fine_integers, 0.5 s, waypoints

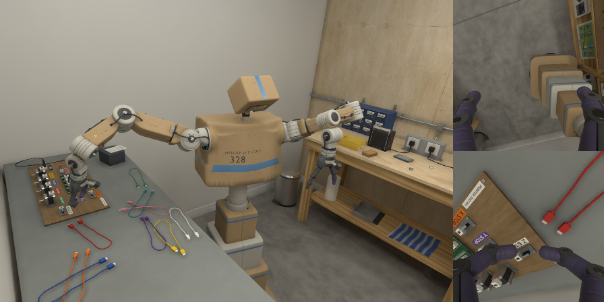R -5 -758 95, -29 -12 -95, 87 -45 -21, 26, tips 0 -22 130, 0 21 131. L 314 262 193, 0 0 -100, 0 -100 0, 126, tips 0 75 146, 0 -74 147. Base. Camera 1221 -620 814, -85 37 -38, 38 92 6
-457,-75831,9490,-25854,-16204,4792,2552,0,-2160,13002,0,2053,13088,31371,26236,19343,31412,23,-29,12610,0,7456,14602,0,-7402,14657,0,0,0

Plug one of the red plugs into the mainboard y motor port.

2682,-76173,3864,-31364,-8204,4955,2599,0,-2219,12953,0,2070,13104,31394,26230,19336,31415,22,-32,12610,0,7456,14602,0,-7402,14657,11,3,0
